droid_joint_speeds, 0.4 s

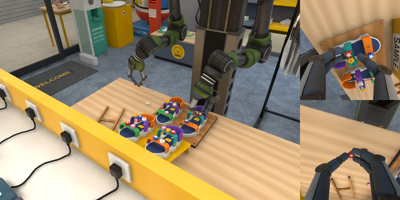R joints -7 -26 128 -39 -91 -107, 316 -263 76, 0 -1 -100, -33 95 -1, 8, tips 0 -12 145, 12 13 146, -12 13 147. L joints -10 -21 127 11 -68 166, 378 145 92, -1 -2 -100, 91 -41 0, 33, tips 0 26 145, 12 -24 147, -12 -25 147. Torso joints 727. Base. Camera 1102 438 691, -64 -51 -57, -60 80 -3

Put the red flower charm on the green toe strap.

[-0.67, 0.33, -0.08, 0.16, 0.11, -0.57, 1.00, 0.000, 0.000, 0.000, 0.000, -0.003, -0.002, 0.000, -0.003, -0.001, 0.23, 0.03, 0.12, 0.18, -0.21, -0.27, 0.09, 0.000, 0.086, 0.001, 0.000, -0.083, 0.001, 0.000, -0.082, 0.002, 0.000, 0.000, 0.000, 0.000]
